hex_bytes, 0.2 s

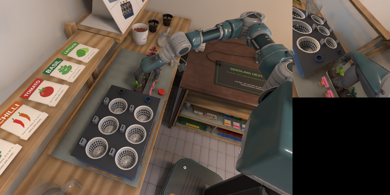R 28 580 521, -14 99 3, -96 -12 -24, 54, tips 15 12 124, 24 81 125, 6 80 125, -10 40 66, -21 39 60. Base. Camera 731, 4 81 59, 100 -5 0

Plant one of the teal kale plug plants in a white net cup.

5FB75A8377887DF82F75D80081C80080080F80080080E8008008007EE800800800800800800
